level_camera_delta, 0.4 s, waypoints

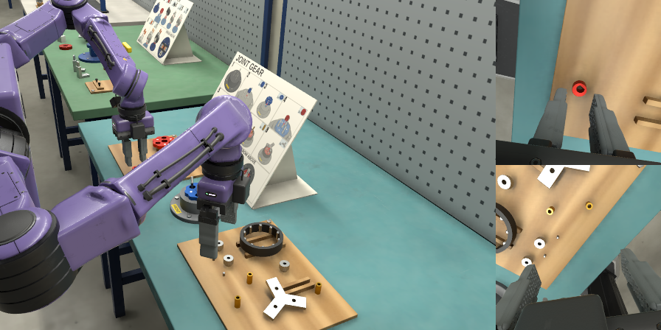R -22 499 655, 0 100 0, -28 0 -96, 94. L -262 593 1078, 0 100 0, 87 0 50, 28. Base. Camera 1490, 3 48 88, 100 -6 0

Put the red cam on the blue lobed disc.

R500500500 L501525499500505500500 B500500500
